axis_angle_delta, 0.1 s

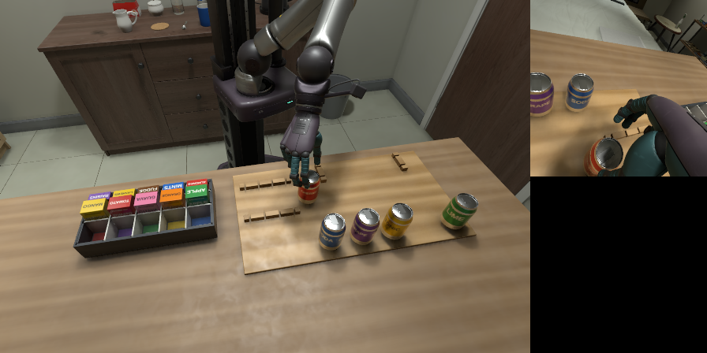R 543 -107 121, 17 12 -98, 51 -86 -2, 66, tips 15 6 124, 24 87 126, 6 87 126, -10 40 66, -21 39 59. Base. Camera 905 -419 623, -59 31 -74, 49 87 -3

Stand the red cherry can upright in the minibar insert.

position: -0.1 0.1 0.4; rotation: -0.15 0.30 -0.94 20.1; gripper: 6.6; thumb: 0.0 -0.1 0.0; index: 0.0 0.0 0.0; middle: 0.0 0.1 0.0; little: 0.0 0.0 0.0
base: 0.0 0.0 0.0
